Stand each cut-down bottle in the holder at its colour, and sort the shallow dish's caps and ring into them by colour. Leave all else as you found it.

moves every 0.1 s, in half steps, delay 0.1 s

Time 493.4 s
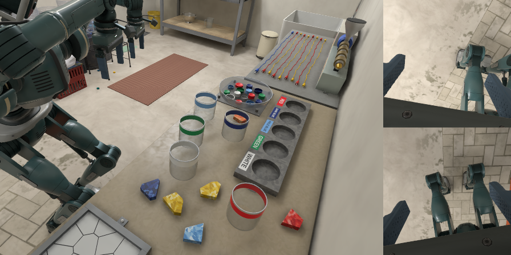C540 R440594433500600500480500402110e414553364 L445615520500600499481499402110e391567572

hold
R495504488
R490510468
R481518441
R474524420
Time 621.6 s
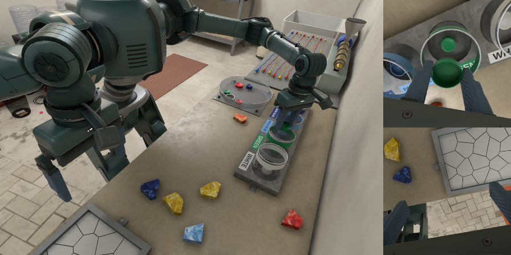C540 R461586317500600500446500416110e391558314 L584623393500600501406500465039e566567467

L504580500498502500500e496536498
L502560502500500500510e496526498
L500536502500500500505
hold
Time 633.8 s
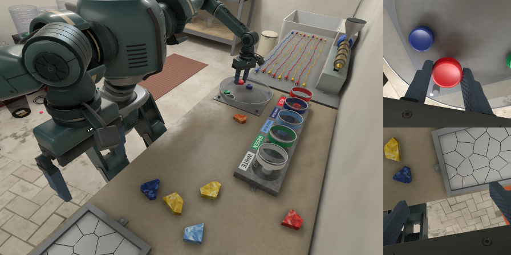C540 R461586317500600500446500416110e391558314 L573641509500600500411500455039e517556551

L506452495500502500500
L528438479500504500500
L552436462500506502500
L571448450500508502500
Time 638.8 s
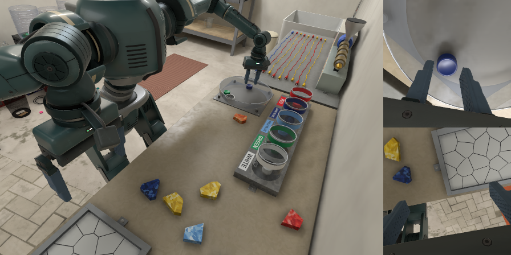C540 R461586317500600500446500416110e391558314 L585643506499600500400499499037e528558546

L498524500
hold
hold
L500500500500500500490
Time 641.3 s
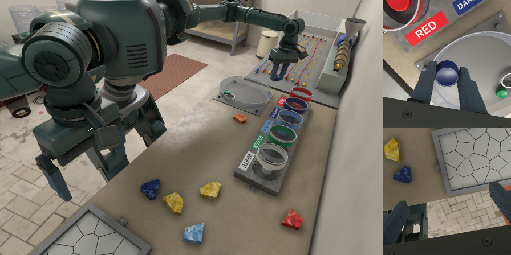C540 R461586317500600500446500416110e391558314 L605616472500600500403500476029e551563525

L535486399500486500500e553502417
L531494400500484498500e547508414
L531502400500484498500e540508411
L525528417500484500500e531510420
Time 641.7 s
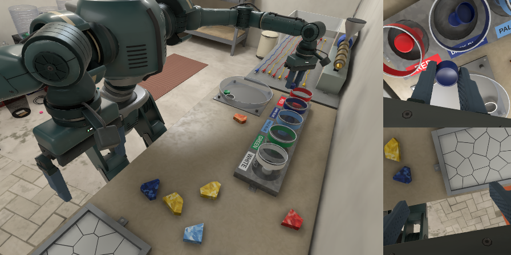C540 R461586317500600500446500416110e391557314 L612615449500600500406500465029e562564506

L519552435500486500500
L512572464500490498500
L505580489
L500574500
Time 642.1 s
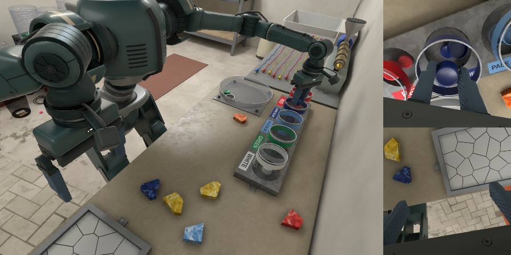C540 R461586317500600500446500416110e391558314 L614629440500600500409500458029e564569497

L500558502500500500507
L500530500
L500510500
L500500500
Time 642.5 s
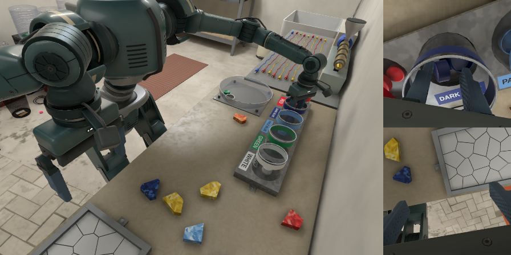C540 R461586317500600500446500416110e391558314 L614637441500600500409500458036e564573496

hold
hold
hold
L500478500
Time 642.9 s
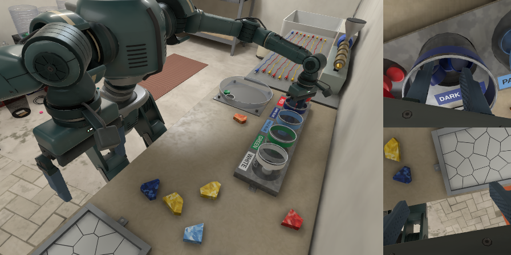C540 R461586317500600500446500416110e391558314 L614637441500600500409500458036e564573496

L500452500
L498424502
L491412507e500462516
L471422527500494500500
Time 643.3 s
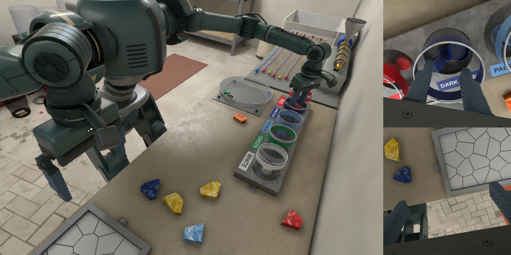C540 R461586317500600500446500416110e391558314 L614622441500600500409500458036e564567499

L450450552500490500500
L435480568500488500500
L428504571500486500500
L423520569500486502500
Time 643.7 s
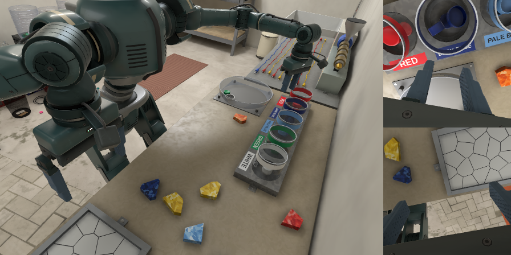C540 R461586317500600500446500416110e391558314 L601616454501600500413501450036e557565516

L423524567500486502500
L423528565500486502500
L421530563500486502500
L422530559500486502500
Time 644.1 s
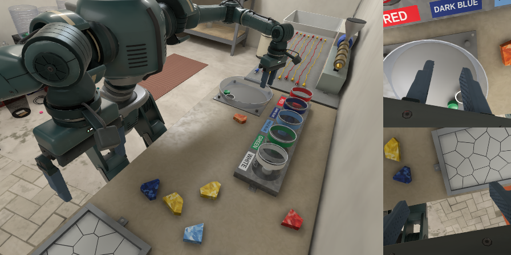C540 R461586317500600500446500416110e391558314 L584621469501600500419500442036e544563533

L420530559500486500500
L420530559500486500500
L422532559500486502500
L426536557500486502500e426476543
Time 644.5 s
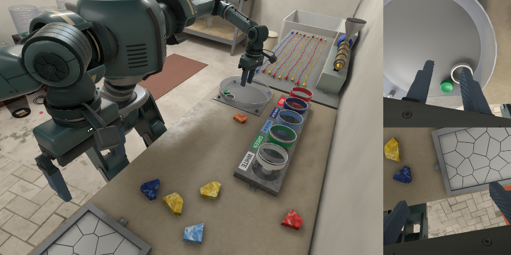C540 R461586317500600500446500416110e391558314 L567628482501600500426500433036e529558546

L428540555500486500500e429480532
L444540541500486500500e448482522
L467538526500486500500e471490511
L485524512
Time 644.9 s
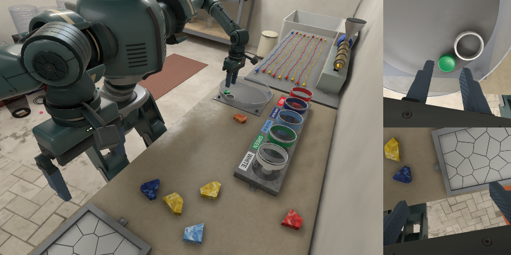C540 R461586317500600500446500416110e391558314 L555636491501600500433500426036e517554551

hold
hold
hold
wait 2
L502528500500502502500
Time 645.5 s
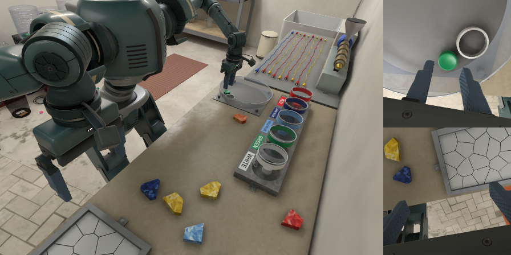C540 R461586317500600500446500416110e391558314 L554637491501600500434500425036e517555551

L502554498500504502500
L502548498
L500522500
L500506500
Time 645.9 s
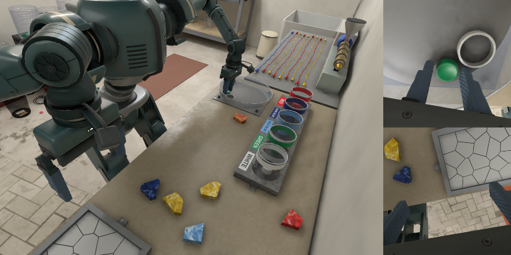C540 R461586317500600500446500416110e391558314 L554646491499600500432500426036e521556549

hold
hold
L500500500500500500489
hold
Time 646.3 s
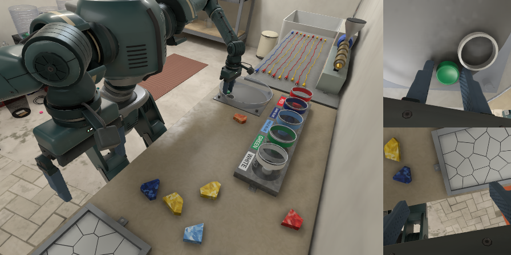C540 R461586317500600500446500416110e391558314 L554646491500600500432500426035e521556549

hold
hold
L500498500
L500482500
L500466500
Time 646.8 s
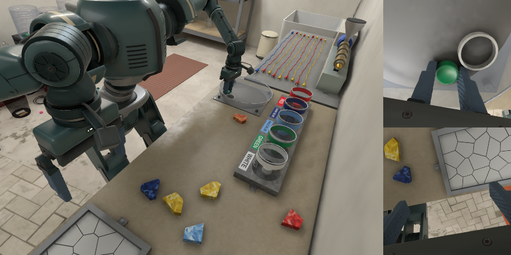C540 R461586317500600500446500416110e391558314 L554646491500600500432500426029e521556549

L500474500
L500490500
hold
hold
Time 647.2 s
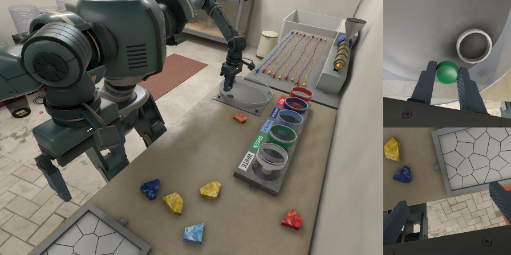C540 R461586317500600500446500416110e391558314 L554641491500600500432500426029e519555550

L500474498
L503450492
L512440464500494500500
L524444431500490500500
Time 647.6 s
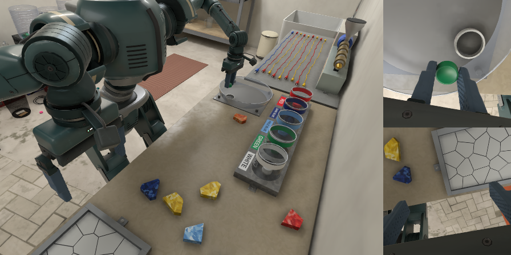C540 R461586317500600500446500416110e391558314 L556632487500600500434500425029e519555550

L534456410502488500500
L537470401500486500500
L539474399500486500500
L539474397500486500500e594524421
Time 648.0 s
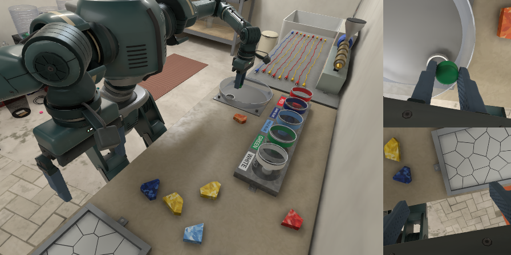C540 R461586317500600500446500416110e391558314 L563624467500600500442500419029e539563538

L539474397500486500500e585514414
L539474397500486498500
L537476399500486500500
L537476397498486500500
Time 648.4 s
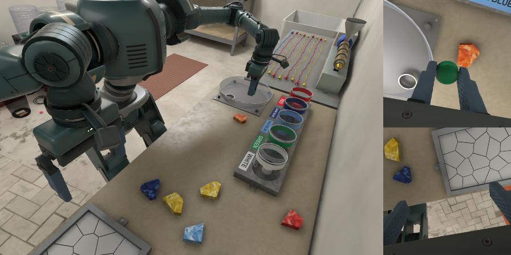C540 R461586317500600500446500416110e391558314 L571619444500600501451500413029e556566518

L535480397498486498500
L530482396500488498500
L528486394500488500500
L526490392500486500500
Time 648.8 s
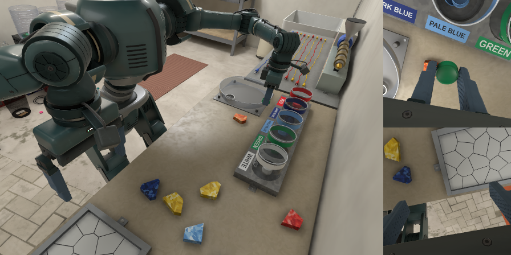C540 R461586317500600500446500416110e391558314 L578615421499600501460500408029e565566495

L524494395500486498500
L522500395498486498500e506490397
L520524409498486498500e498504412
L518550428500488498500e493516424
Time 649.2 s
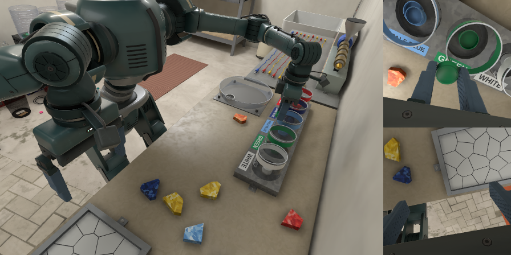C540 R461586317500600500446500416110e391557314 L583616399500600501470500405029e567566472

L511576458500492498500
L506584485498494498500
L502580500
L500560502500500500510
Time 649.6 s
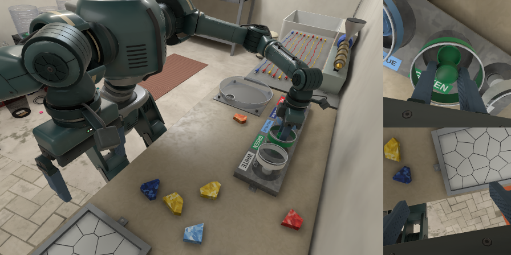C540 R461586317500600500446500416110e391558314 L584632393500600500475500403029e565573466

L500534502500500500507
hold
hold
hold
